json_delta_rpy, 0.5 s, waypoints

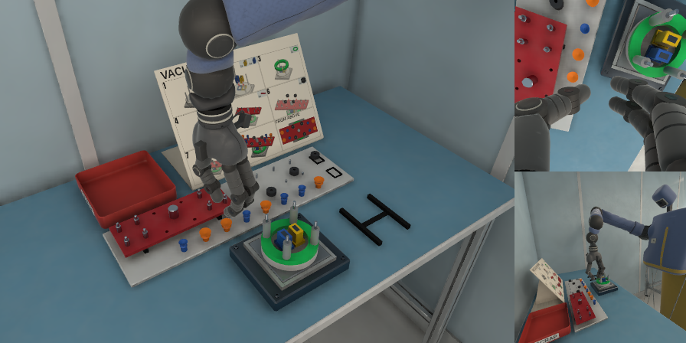R 719 15 156, -4 -4 -100, -93 -36 5, 25, tips 0 -25 176, 15 23 178, -15 23 178. Base. Camera 101 261 755, 70 -35 -63, -45 -89 0

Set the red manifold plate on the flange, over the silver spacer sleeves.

{"arm": {"position": {"x": 127.8, "y": 75.8, "z": -66.8}, "rotation": {"roll": 1.4, "pitch": -0.2, "yaw": 0.5}, "thumb": {"thumb_x": 0.0, "thumb_y": -0.1, "thumb_z": 0.0}, "index": {"index_x": 0.0, "index_y": -0.2, "index_z": 0.0}, "middle": {"middle_x": 0.0, "middle_y": 0.1, "middle_z": -0.1}}, "base": {"forward": -0.1, "left": 0.0, "turn_left": 0.0}}
